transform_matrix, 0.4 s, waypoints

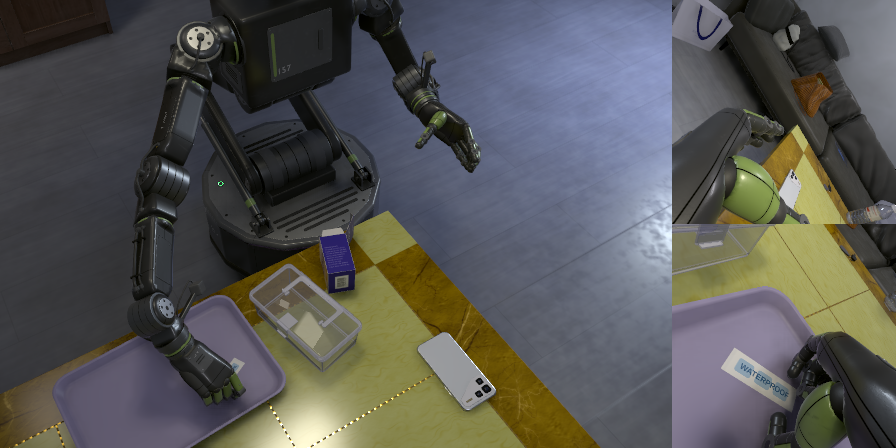R 610 -490 448, 0 -2 -100, 88 48 0, 23, tips 16 20 106, 17 73 107, 6 44 74, -10 40 66, -21 39 60. L 500 113 685, 72 -69 -3, -68 -71 19, 96, tips 15 12 123, 21 -106 124, 4 -106 125, -13 -107 122, -28 -104 102. Camera 1262 -627 1657, -56 34 -76, 53 85 0
right matrix: -0.481 0.877 0.004 0.610 0.877 0.481 -0.016 -0.490 -0.016 -0.004 -1.000 0.448; gripper: 0.023; thumb: 0.016 0.020 0.106; index: 0.017 0.073 0.107; middle: 0.006 0.044 0.074; ring: -0.010 0.040 0.066; little: -0.021 0.039 0.060
left matrix: 0.155 -0.676 0.721 0.500 0.115 -0.712 -0.693 0.113 0.981 0.190 -0.033 0.685; gripper: 0.096; thumb: 0.015 0.012 0.123; index: 0.021 -0.106 0.124; middle: 0.004 -0.106 0.125; ring: -0.013 -0.107 0.122; little: -0.028 -0.104 0.102

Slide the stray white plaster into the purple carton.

right matrix: -0.482 0.876 -0.001 0.609 0.876 0.482 -0.017 -0.490 -0.015 -0.010 -1.000 0.443; gripper: 0.016; thumb: 0.017 0.025 0.106; index: 0.017 0.068 0.108; middle: 0.006 0.044 0.075
left matrix: 0.155 -0.676 0.721 0.500 0.115 -0.712 -0.692 0.113 0.981 0.190 -0.033 0.685
